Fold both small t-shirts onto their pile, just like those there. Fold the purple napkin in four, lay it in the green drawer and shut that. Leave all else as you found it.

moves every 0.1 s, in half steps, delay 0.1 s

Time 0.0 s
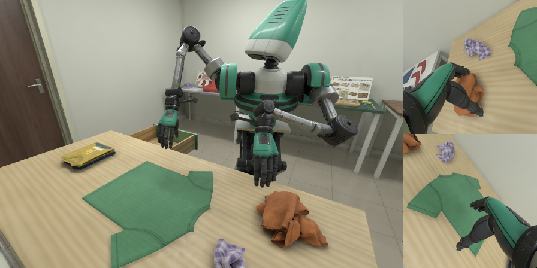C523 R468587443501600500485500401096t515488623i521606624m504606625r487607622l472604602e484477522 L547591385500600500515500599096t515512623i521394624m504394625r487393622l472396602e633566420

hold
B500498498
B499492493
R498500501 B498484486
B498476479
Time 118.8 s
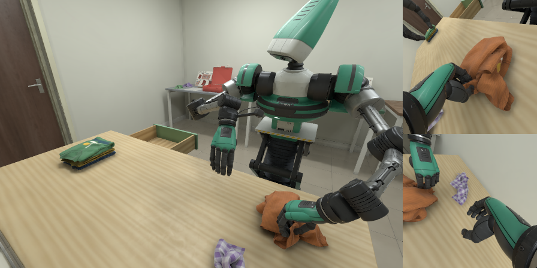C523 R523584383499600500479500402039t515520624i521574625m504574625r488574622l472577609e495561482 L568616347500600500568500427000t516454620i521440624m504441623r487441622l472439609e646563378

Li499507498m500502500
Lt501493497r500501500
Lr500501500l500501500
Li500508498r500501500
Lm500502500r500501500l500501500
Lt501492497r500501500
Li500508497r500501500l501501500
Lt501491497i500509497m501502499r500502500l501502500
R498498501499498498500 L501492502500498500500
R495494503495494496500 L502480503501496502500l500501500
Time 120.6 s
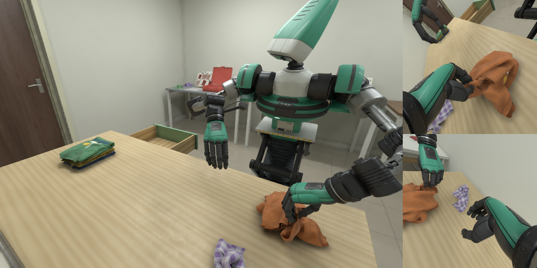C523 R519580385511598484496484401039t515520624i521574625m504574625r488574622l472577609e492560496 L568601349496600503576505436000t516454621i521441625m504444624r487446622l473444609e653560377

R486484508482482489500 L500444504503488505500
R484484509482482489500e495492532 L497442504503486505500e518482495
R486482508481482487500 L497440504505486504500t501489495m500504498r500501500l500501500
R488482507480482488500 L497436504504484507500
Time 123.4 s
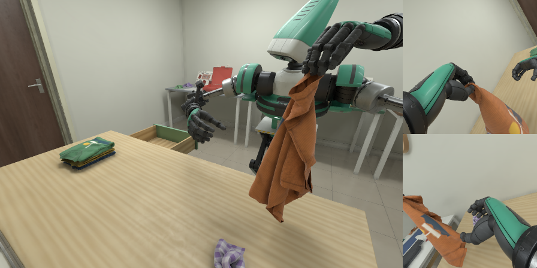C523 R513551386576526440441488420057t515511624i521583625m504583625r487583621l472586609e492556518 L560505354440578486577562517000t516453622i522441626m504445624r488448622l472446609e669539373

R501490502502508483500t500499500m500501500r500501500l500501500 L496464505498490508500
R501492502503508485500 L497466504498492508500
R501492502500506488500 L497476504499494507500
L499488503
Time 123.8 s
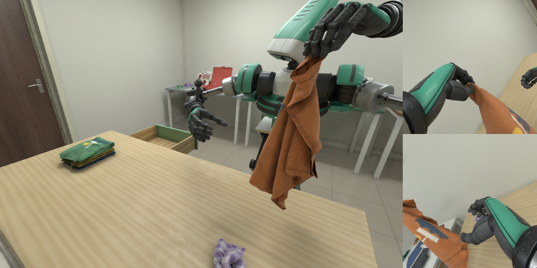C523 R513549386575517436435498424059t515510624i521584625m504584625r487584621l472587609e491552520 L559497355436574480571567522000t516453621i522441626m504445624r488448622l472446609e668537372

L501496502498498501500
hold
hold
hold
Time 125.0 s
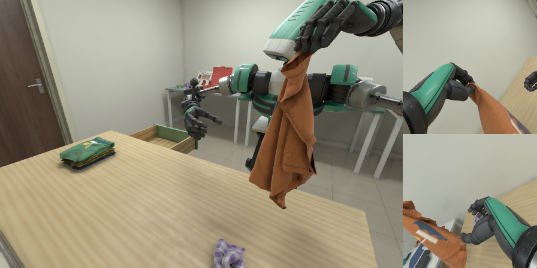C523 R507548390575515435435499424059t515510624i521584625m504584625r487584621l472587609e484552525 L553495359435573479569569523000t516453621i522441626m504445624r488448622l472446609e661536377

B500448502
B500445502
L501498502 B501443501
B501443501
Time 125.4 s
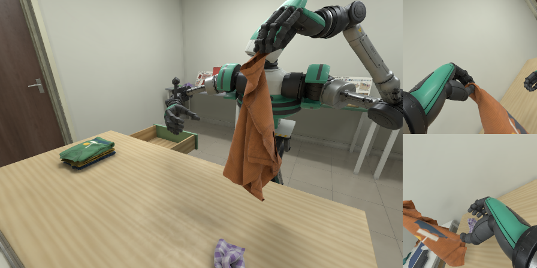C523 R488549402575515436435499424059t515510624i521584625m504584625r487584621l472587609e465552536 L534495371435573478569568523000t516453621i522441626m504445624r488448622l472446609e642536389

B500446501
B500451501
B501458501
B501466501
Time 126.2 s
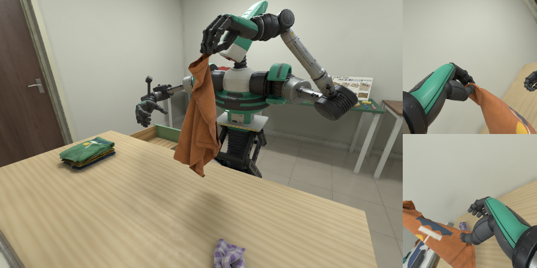C523 R458549419576514436436499424059t515510624i521584625m504584625r487584621l472587609e435552553 L505495389436573478569568523000t516453621i522441626m504445624r488448622l472446609e614536407

hold
R500498500
hold
hold
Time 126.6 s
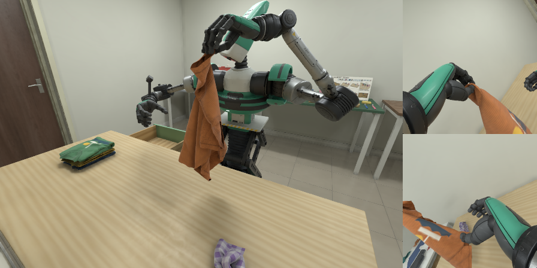C523 R459548419576515436436499424059t515510624i521584625m504584625r487584621l472587609e435552553 L506495388435573478569568524000t516453621i522441626m504445624r488448622l472446609e614536407

hold
hold
hold
hold
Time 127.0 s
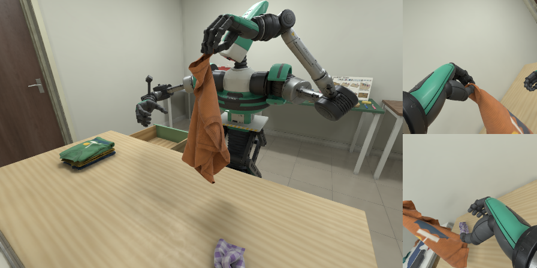C523 R459548419576515436436499424059t515510624i521584625m504584625r487584621l472587609e435551553 L506495388435573478569568524000t516453621i522441626m504445624r488448622l472446609e614536407

hold
hold
hold
hold
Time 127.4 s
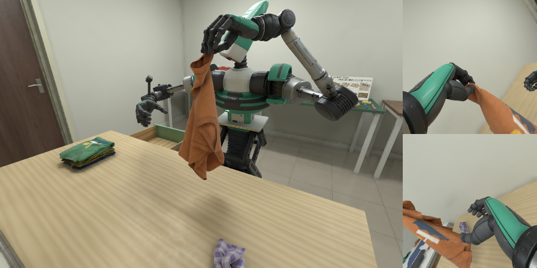C523 R459548419576515436436499424059t515510624i521584625m504584625r487584621l472587609e435551553 L506495388435573478569568524000t516453621i522441626m504445624r488448622l472446609e614536407

hold
hold
hold
hold
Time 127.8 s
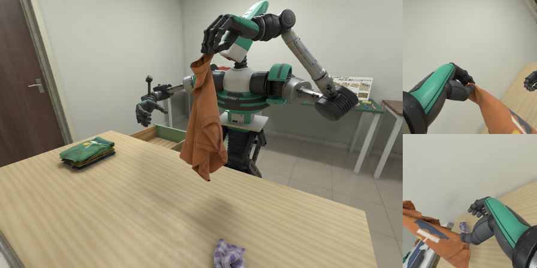C523 R459548419576515436436499424059t515510624i521584625m504584625r487584621l472587609e435551553 L506495388435573478569568524000t516453621i522441626m504445624r488448622l472446609e614536407

hold
hold
hold
hold
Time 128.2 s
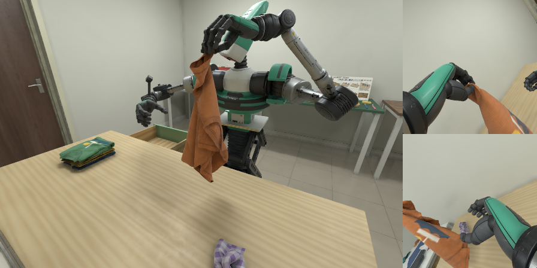C523 R459548419576515436436499424059t515510624i521584625m504584625r487584621l472587609e435551553 L506495388435573478569568524000t516453621i522441626m504445624r488448622l472446609e614536407

hold
hold
hold
hold
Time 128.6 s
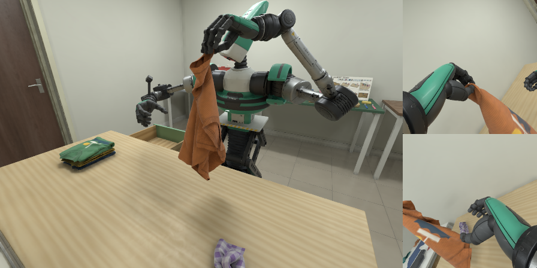C523 R459548419576515436436499424059t515510624i521584625m504584625r487584621l472587609e435551553 L506495388435573478569568524000t516453621i522441626m504445624r488448622l472446609e614536407

hold
hold
hold
hold
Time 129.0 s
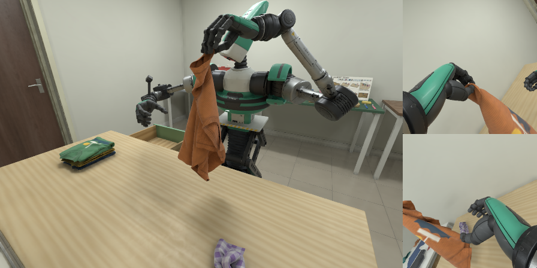C523 R459548419576515436436499424059t515510624i521584625m504584625r487584621l472587609e435551553 L506495388435573478569568524000t516453621i522441626m504445624r488448622l472446609e614536407

hold
hold
hold
hold
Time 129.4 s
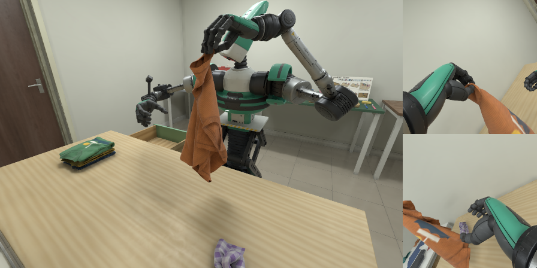C523 R459548419576515436436499424059t515510624i521584625m504584625r487584621l472587609e435551553 L506495388435573478569568524000t516453621i522441626m504445624r488448622l472446609e614536407

hold
hold
hold
hold
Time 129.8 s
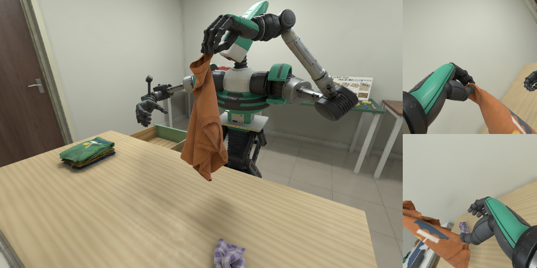C523 R459548419576515436436499424059t515510624i521584625m504584625r487584621l472587609e435551553 L506495388435573478569568524000t516453621i522441626m504445624r488448622l472446609e614536407

hold
hold
hold
hold
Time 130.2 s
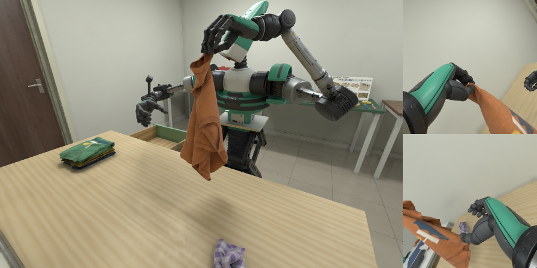C523 R459548419576515436436499424059t515510624i521584625m504584625r487584621l472587609e435551553 L506495388435573478569568524000t516453621i522441626m504445624r488448622l472446609e614536407

hold
hold
hold
hold
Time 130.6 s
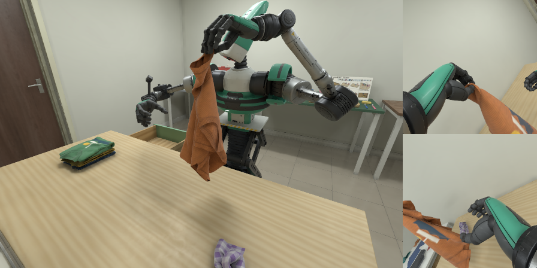C523 R459548419576515436436499424059t515510624i521584625m504584625r487584621l472587609e435551553 L506495388435573478569568524000t516453621i522441626m504445624r488448622l472446609e614536407

hold
hold
hold
hold
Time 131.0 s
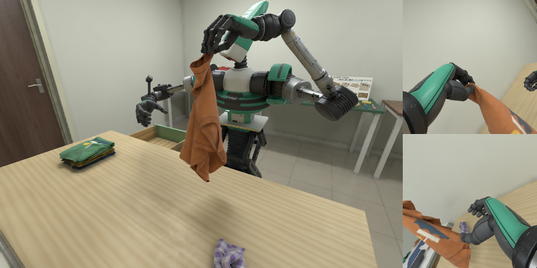C523 R459548419576515436436499424059t515510624i521584625m504584625r487584621l472587609e435551553 L506495388435573478569568524000t516453621i522441626m504445624r488448622l472446609e614536407

hold
hold
hold
hold
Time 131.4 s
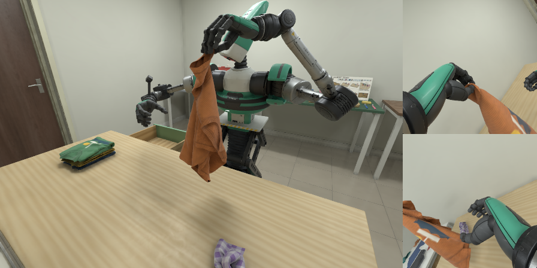C523 R459548419576515436436499424059t515510624i521584625m504584625r487584621l472587609e435551553 L506495388435573478569568524000t516453621i522441626m504445624r488448622l472446609e614536407

hold
hold
hold
hold
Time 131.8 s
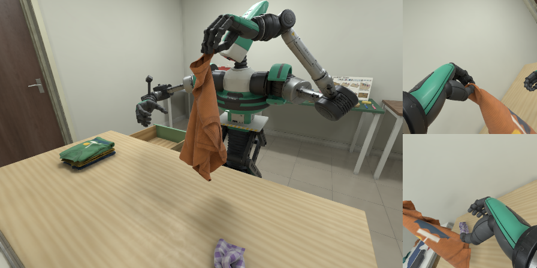C523 R459548419576515436436499424059t515510624i521584625m504584625r487584621l472587609e435551553 L506495388435573478569568524000t516453621i522441626m504445624r488448622l472446609e614536407

hold
hold
hold
hold
hold
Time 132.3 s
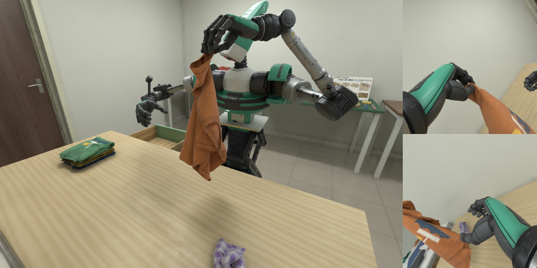C523 R459548419576515436436499424059t515510624i521584625m504584625r487584621l472587609e435551553 L506495388435573478569568524000t516453621i522441626m504445624r488448622l472446609e614536407

hold
hold
hold
hold
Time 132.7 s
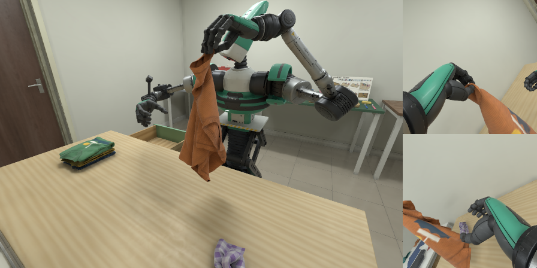C523 R459548419576515436436499424059t515510624i521584625m504584625r487584621l472587609e435551553 L506495388435573478569568524000t516453621i522441626m504445624r488448622l472446609e614536407

hold
hold
hold
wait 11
R503506498499496498500 L501496502500502500500
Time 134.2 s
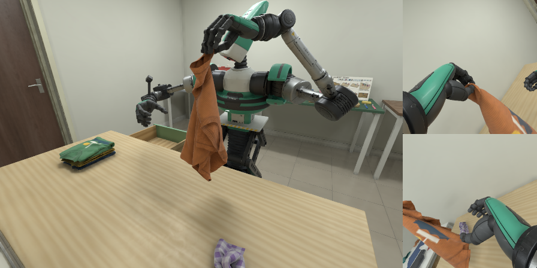C523 R459548419576515436436499424059t515510624i521584625m504584625r487584621l472587609e435551553 L506495388435573478569568524000t516453621i522441626m504445624r488448622l472446609e614536407

R506512494499494498500l500499500 L501494502500504500500
R508516493501492497500 L503494501500506500500
R509516492500490496500t500501500i500499500m500499500r500499500 L503494501500506500500
R511518491498488497500 L502492503500506500500
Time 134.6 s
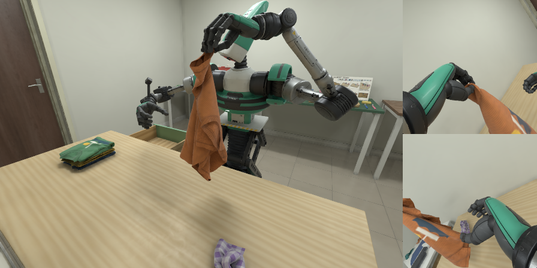C523 R460551418578514439439500421059t515510624i521584625m504584625r487584621l472586609e436555551 L506495389435573479570568522000t516453621i522441626m504445624r488448622l472446609e613536407

R512522493498486497500l500499500 L502490503500508500500
R512522493497486495500i500499500 L504490503500510500500
R513524490497486495500t500501500r500499500 L504490503500508500500
R515526489499486494500i500499500m500499500 L502490503500508500500
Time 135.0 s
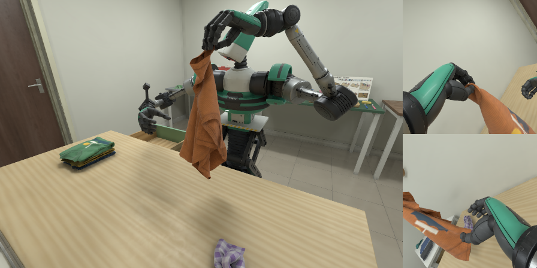C523 R463555417584510447447501415058t515511624i521583625m504583625r487584621l472585609e440565547 L506493389434573483571568517000t516453621i522441626m504445624r488448622l472446609e613536407

R515526489499484494500r500499500l500499500 L502490503500510500500
R516526488499484494500t500505500i500497500m500498500r500499500 L502490503500510500500
R516526488499484494500t500502500i500498500r500499500 L504490503501510502500
R516528488497484495500t500506500i500497500m500498500r500499500 L504488503501510502500
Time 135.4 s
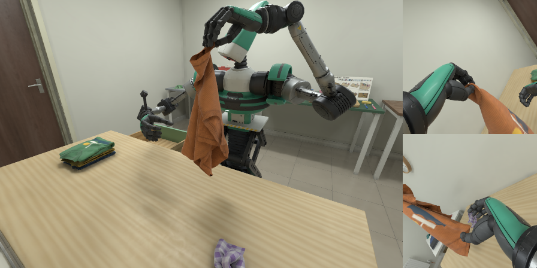C523 R466560415590505457457502410055t515512624i521582625m504582626r488582621l472584609e444573540 L507491390433573488572568513000t516453621i522441626m504445624r488448622l472446609e611536406

R515528487497484495500t500501500i500499500m500499500r500499500l500499500 L502488503500510500500
R515528487499484494500t500499500r500499500e514514467 L503488505500510500500
R516528488499482494500t500498500m500499500r500498500l500499500 L503490505500510500500
R516528488499482494500r500499500 L504488503500510500500
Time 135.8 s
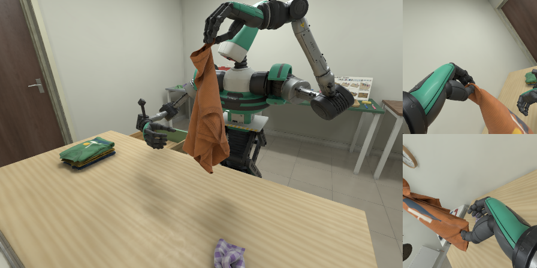C523 R470566412595500469469502405050t515515624i521580625m504581626r488581621l472583610e448578533 L507489391432573493572569507000t516453621i522441626m504445624r488448622l472446609e609535406

R516528488499484494500t500501500r500499500l500499500 L504488503500510500500
R516528488499484494500t500501500i500499500m500499500 L504490503500510500500
R515526489498484497500r500499500l500499500 L502490503500510500500
R515524489498486497500m500499500r500499500 L502490503500510500500
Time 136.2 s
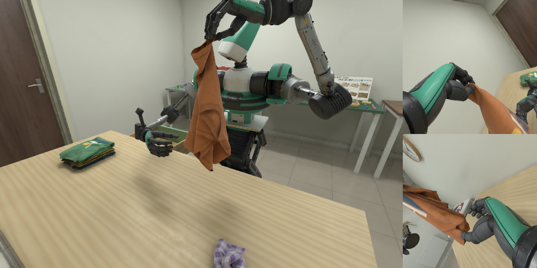C523 R474572410598495482482502402050t515515624i521579625m504580626r488580622l472582610e452581525 L508487392432573498573568502000t516453621i522441626m504445624r488448622l472446609e607535406

R515524489499486494500r500499500l500499500 L502490503500508500500
R513524490499486494500i500499500m500499500r500499500 L502490503500508500500
R513522490498488497500r500499500l500499500 L502492503500508500500
R511520491498490497500t500505500i500498500m500498500 L503492501500508500500
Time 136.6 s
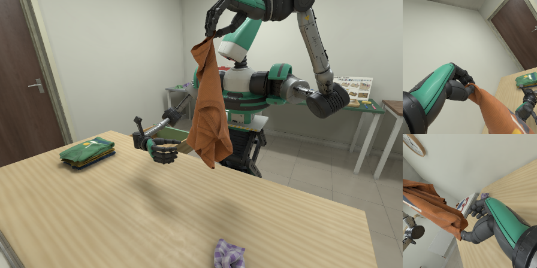C523 R477578409599491493493501400049t515515624i521579625m504579626r488579622l472581610e455582517 L508485392432573503573568497000t516453621i522441626m504445624r488448622l472446609e605534405

R512518493500490496500t500501500i500499500m500499500 L502492503500506500500
R510514494499490498500 L502492503500506500500
R509512495499492498500
R505508497 L501496502500502500500
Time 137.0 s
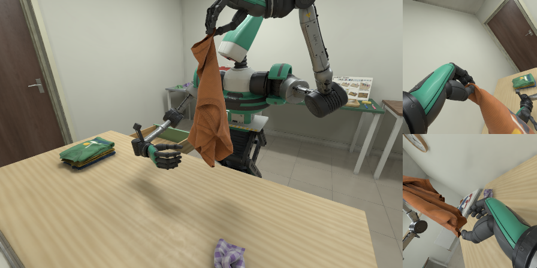C523 R479581407599489501501500400046t515517624i521577625m504577626r488579622l472580609e458582511 L509483393432573506573568493000t516453621i522441626m504445624r488448622l472446609e603533405

R502502499500498500500
hold
hold
hold
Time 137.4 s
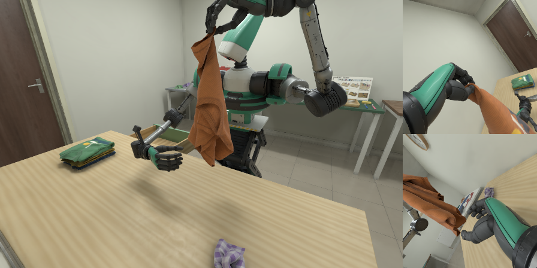C523 R480582407599488503503500400046t515516624i521577625m504577626r488579622l472580609e459581509 L509483393432573507573568492000t516453621i522441626m504445624r488448622l472446609e602532405

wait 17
R510500501501498497500r500499500l500499500
R519500501501498493500r500498500
R528500500500496491500t500504500i500497500m500498500
R531498501500496491500t500502500i500498500l500499500
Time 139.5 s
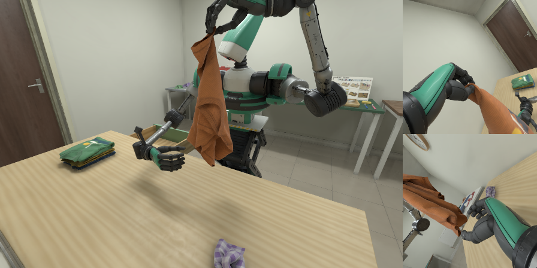C523 R482583407599485504504500400046t515516624i521577625m504577626r488577622l472580609e460582509 L509483393432573507573568492000t516453621i522441626m504445624r488448622l472446609e602532405

R533498502501496490500t500505500i500497500r500499500
R535498501500496488500t500499500i500501500l500499500
R538496502500496491500t500499500i500501500
R538494502502496495500i500501500
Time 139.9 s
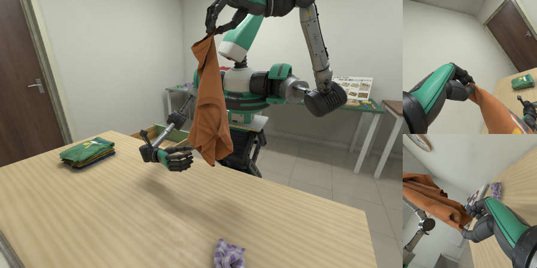C523 R490582407597477507507500400041t515519624i521575625m504575625r488576622l472579609e463585509 L509483393432573507573568492000t516453621i522441626m504445624r488448622l472446609e602532405

R538492502501498497500e503508510
R536490503
R531488503
R530486504
